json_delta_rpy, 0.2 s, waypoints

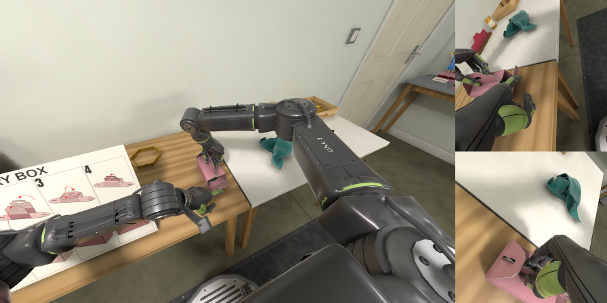R 539 -146 71, -2 29 -96, 5 -96 -29, 0, tips 15 38 124, 21 52 125, 4 53 125, -13 53 122, -27 50 108. L 337 -55 48, -7 5 -100, -57 82 8, 0, tips 31 -79 95, 27 -143 97, 5 -40 64, -10 -38 59, -22 -38 55. Base. Head -24 43. Camera 97 -34 545, 67 -30 -68, -41 -91 0

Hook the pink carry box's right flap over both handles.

{"right": {"position": {"x": -0.1, "y": -0.6, "z": -3.1}, "rotation": {"roll": 0.0, "pitch": 0.2, "yaw": 0.0}, "thumb": {"thumb_x": 0.9, "thumb_y": 19.2, "thumb_z": -7.7}, "index": {"index_x": -0.9, "index_y": -10.5, "index_z": -4.4}, "middle": {"middle_x": 0.3, "middle_y": -2.7, "middle_z": -1.0}, "ring": {"ring_x": 0.1, "ring_y": -1.6, "ring_z": -0.9}, "little": {"little_x": -0.1, "little_y": 0.0, "little_z": 0.0}}, "left": {"position": {"x": 10.1, "y": 3.7, "z": 7.4}, "rotation": {"roll": -1.1, "pitch": -0.6, "yaw": -1.0}, "index": {"index_x": -0.1, "index_y": -0.2, "index_z": -1.0}, "middle": {"middle_x": 0.1, "middle_y": -0.2, "middle_z": 0.8}, "ring": {"ring_x": 0.0, "ring_y": -0.1, "ring_z": -0.2}, "little": {"little_x": 0.5, "little_y": 0.3, "little_z": 0.6}}, "base": {"forward": 0.0, "left": -0.1, "turn_left": 0.0}}
